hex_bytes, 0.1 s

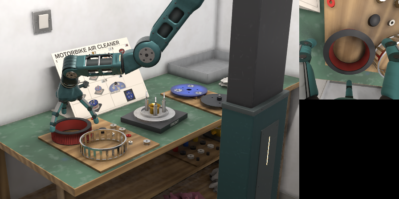R -295 668 1529, 0 100 1, 44 0 -90, 148, tips 0 -94 146, 82 47 147, -82 47 147. Base. Camera 1541, 0 36 93, 100 0 0

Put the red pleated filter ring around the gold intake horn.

8018038597E67F77FE000800800800800800800800800800800800800
